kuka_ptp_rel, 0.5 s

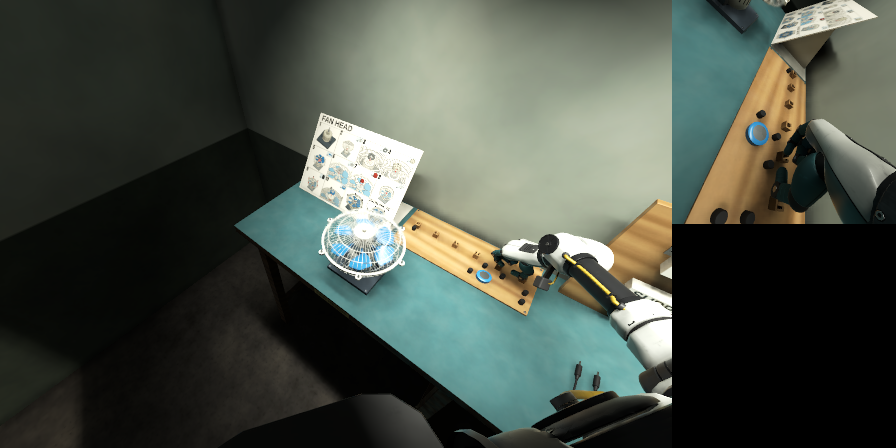R joints -5 61 72 83 -42 -50, 383 -627 35, 6 -19 -98, 94 34 -1, 10, tips 17 29 106, 17 65 108, 6 44 74, -10 40 66, -22 39 59. Torso joints 430. Base. Head -15 46. Camera 69 -29 708, 67 -18 -72, -26 -97 0

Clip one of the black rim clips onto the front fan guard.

PTP_REL {A1 0.25, A2 -0.34, A3 -1.16, A4 1.50, A5 0.48, A6 -2.22}
